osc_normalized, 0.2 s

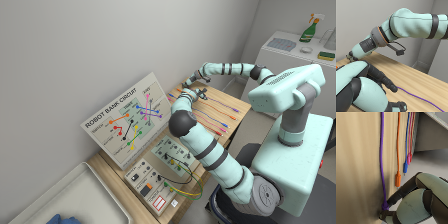R 750 -216 851, 73 -4 -68, 5 100 0, 1, tips 12 29 104, 13 48 106, 6 37 55. L 530 -140 916, -48 -55 -68, -81 58 10, 11, tips 13 -23 104, 13 -56 106, 5 -37 62. Base. Camera 221 446 1568, 48 -43 -77, -74 -67 -9

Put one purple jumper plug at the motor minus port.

[-0.006, 0.002, 0.031, 0.008, 0.003, -0.007, 1.00, 0.000, 0.000, 0.000, 0.000, 0.000, 0.000, 0.000, 0.004, -0.006, 0.000, 0.000, 0.000, 0.000, 0.000, 0.000, 0.71, 0.000, 0.000, 0.000, 0.000, 0.000, 0.000, 0.000, 0.000, 0.000, 0.000, 0.000, 0.000]
